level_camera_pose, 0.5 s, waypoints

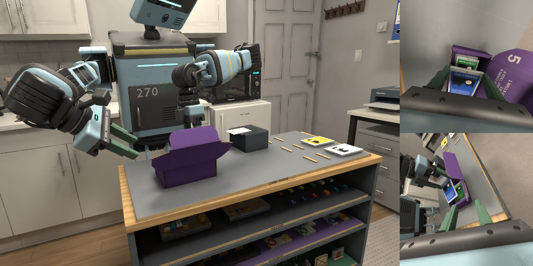R -169 172 514, 59 64 49, 23 44 -87, 40. L -32 235 702, 5 99 -10, 40 -11 -91, 73. Base. Camera 343, -2 28 96, 100 5 0
R458543379559564549523544413040 L492559425505599490540489409073 B500500500

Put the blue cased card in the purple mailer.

L493564423502600495540495408068 B499500500
